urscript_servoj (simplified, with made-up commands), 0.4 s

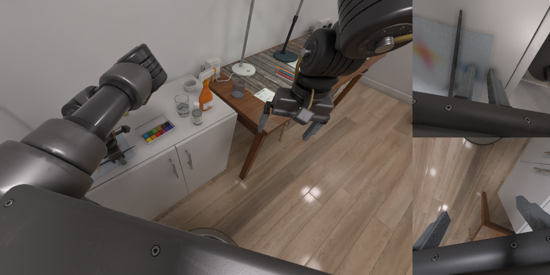R joints 130 17 -115 118 -61 28 -170, 440 -122 287, 0 0 -100, 0 100 0, 110. L joints 90 -2 119 118 63 -13 -58, 362 460 13, 1 1 -100, -58 -81 -1, 21. Torso joints 711. Base. Camera 122 17 619, 59 15 -79, 24 -97 0
right: servoj([2.2746, 0.2926, -2.0005, 2.0595, -1.0705, 0.4969, -2.9652])
right: rq_move(0)
left: servoj([1.5780, -0.0431, 2.0804, 2.0586, 1.1072, -0.2311, -1.0125])
left: rq_move(206)
set_torso([0.711])
set_base([0.000, 0.000, 0.0000])

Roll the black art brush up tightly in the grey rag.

right: servoj([2.2784, 0.2910, -1.9990, 2.0545, -1.0725, 0.5046, -2.9680])
left: servoj([1.5788, -0.0442, 2.0817, 2.0523, 1.1019, -0.2216, -1.0012])
left: rq_move(231)
set_torso([0.709])
set_base([0.000, 0.000, 0.0005])
